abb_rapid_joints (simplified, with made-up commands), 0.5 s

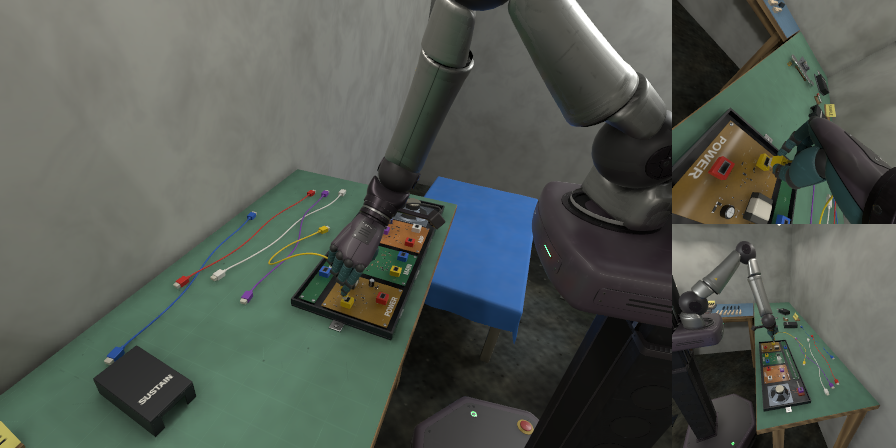R joints -14 52 -23 118 -77 -56 2, 465 75 62, 26 1 -96, 18 98 6, 4, tips 15 33 125, 16 60 126, 7 45 65, -10 42 59, -21 40 53. Torso joints 802. Base. Camera 362 635 557, 19 -82 -53, -97 -25 4
MoveAbsJ [-13.9,51.9,-23.5,117.7,-76.8,-55.8,1.6], v10, fine, tool0;
g_MoveTo 3.9;
Set_thumb [14.7,33.2,125.1];
Set_index [16.1,59.5,126.5];
Set_middle [6.6,44.6,65.5];
Set_ring [-9.8,42.0,58.8];
Set_little [-21.4,40.3,53.4];
Set_torso [801.7];
Set_base [0.0,0.0,0.0];

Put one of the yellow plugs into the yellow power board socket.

MoveAbsJ [-14.4,51.5,-23.1,120.4,-72.5,-55.3,-3.8], v30, fine, tool0;
g_MoveTo 0.0;
Set_thumb [16.2,42.0,122.8];
Set_index [16.5,51.0,124.2];
Set_middle [6.5,44.7,65.0];
Set_little [-21.0,40.3,53.5];
Set_base [0.1,0.1,0.0];
